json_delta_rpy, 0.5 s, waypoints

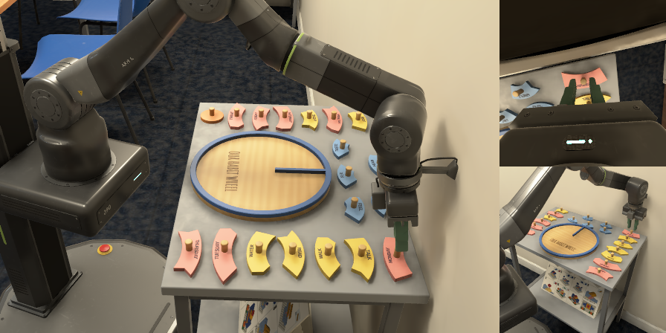R 776 -62 52, 19 3 -98, 20 -98 1, 25. Camera 747 -783 681, -27 77 -59, 94 34 2

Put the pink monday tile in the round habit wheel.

{"arm": {"position": {"x": 0.6, "y": -1.5, "z": -21.3}, "rotation": {"roll": 0.0, "pitch": -0.1, "yaw": 0.0}}}
